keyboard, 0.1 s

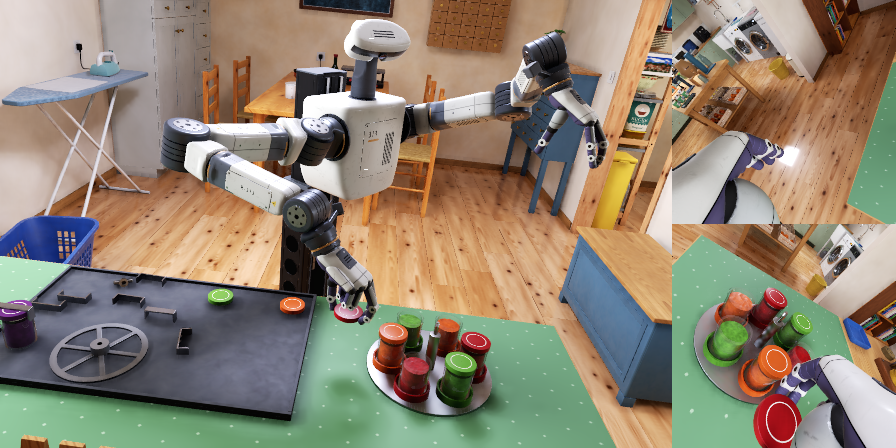R 77 569 836, 0 100 0, 89 0 -45, 51, tips 16 13 124, 24 78 126, 6 79 125, -10 42 56, -22 42 51. L 522 269 1040, 0 100 0, -75 0 66, 96, tips 15 12 123, 21 -106 124, 4 -106 125, -13 -107 122, -28 -104 102. Base. Camera 684, 4 42 91, 100 -9 0

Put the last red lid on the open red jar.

R> d18 r3 s14 e2 x14
